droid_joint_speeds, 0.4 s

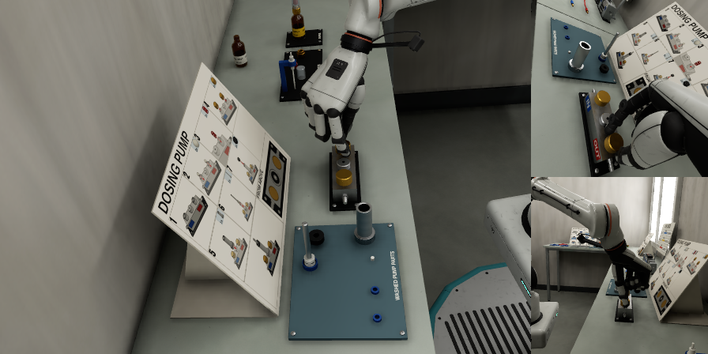R joints 41 -1 112 17 79 -119, 479 -185 66, 1 -1 -100, 77 63 0, 1, tips 2 49 177, 41 80 178, 9 63 99, -14 58 89, -30 58 80. Torso joints 353. Camera 636 726 793, 1 -76 -65, -99 10 -14

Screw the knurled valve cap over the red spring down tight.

[0.00, 0.00, 0.00, 0.00, 0.00, 0.00, 1.00, 0.017, -0.006, -0.001, -0.009, 0.002, 0.000, 0.000, 0.000, 0.000, 0.000, 0.000, 0.000, 0.000, 0.000, 0.000, 0.000]
